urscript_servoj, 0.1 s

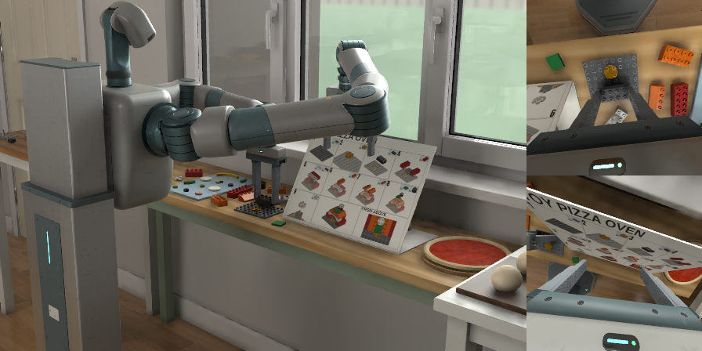R joints 107 60 -86 107 -76 105 -139, 543 -374 242, 0 0 -100, 13 -99 0, 128. L joints 89 8 -95 99 88 -85 -87, 531 -72 38, 0 0 -100, -3 100 0, 63. Torso joints 559. Base. Camera -1018 -1534 692, 70 67 -26, 69 -72 0
servoj([1.8616, 1.0473, -1.4940, 1.8596, -1.3331, 1.8386, -2.4200]) # right
rq_move(0) # right
servoj([1.5613, 0.1367, -1.6551, 1.7223, 1.5417, -1.4873, -1.5229]) # left
rq_move(130) # left
set_torso([0.559])
set_base([0.000, 0.000, 0.0000])

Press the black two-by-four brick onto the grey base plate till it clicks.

servoj([1.5524, 0.1363, -1.6614, 1.7226, 1.5311, -1.4811, -1.5220]) # left
rq_move(153) # left
set_base([0.000, 0.000, -0.0002])
